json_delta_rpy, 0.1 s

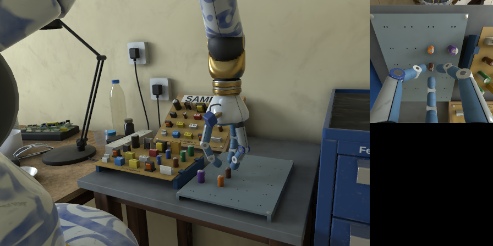R 531 -35 41, 0 0 -100, 49 87 0, 25, tips 0 -21 147, 18 10 146, -18 10 147. Base. Camera -13 -245 277, 84 49 -24, 49 -87 -5

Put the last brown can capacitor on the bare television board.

{"arm": {"position": {"x": 0.0, "y": 0.1, "z": -5.0}, "grip": 0.11}}
